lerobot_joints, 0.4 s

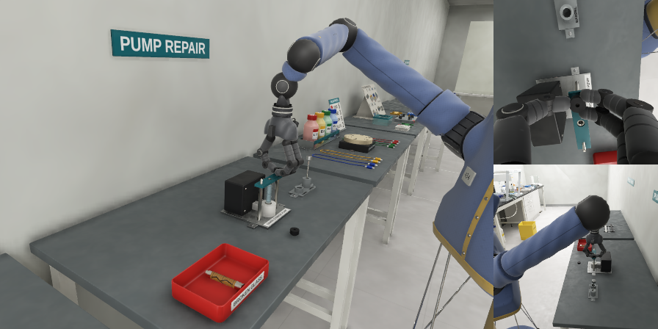R joints 128 28 -113 110 -74 29 30, 694 -87 947, 0 0 -100, -77 64 0, 12, tips 0 -19 158, 15 16 158, -15 16 159. Torso joints 464. Camera 715 891 1289, 7 -95 -31, -99 -9 4
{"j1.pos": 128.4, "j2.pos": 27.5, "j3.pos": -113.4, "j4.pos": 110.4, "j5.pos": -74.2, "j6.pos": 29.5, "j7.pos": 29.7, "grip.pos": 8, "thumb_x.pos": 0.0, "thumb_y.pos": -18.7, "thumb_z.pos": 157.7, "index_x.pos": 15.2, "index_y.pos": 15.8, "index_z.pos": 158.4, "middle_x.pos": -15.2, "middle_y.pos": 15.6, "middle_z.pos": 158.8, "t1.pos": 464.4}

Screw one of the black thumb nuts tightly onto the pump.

{"j1.pos": 126.0, "j2.pos": 28.5, "j3.pos": -110.0, "j4.pos": 110.3, "j5.pos": -77.3, "j6.pos": 28.6, "j7.pos": 74.7, "grip.pos": 0, "thumb_x.pos": 0.0, "thumb_y.pos": -0.6, "thumb_z.pos": 147.3, "index_x.pos": 15.2, "index_y.pos": 0.1, "index_z.pos": 150.0, "middle_x.pos": -15.2, "middle_y.pos": -0.2, "middle_z.pos": 150.6, "t1.pos": 464.7}
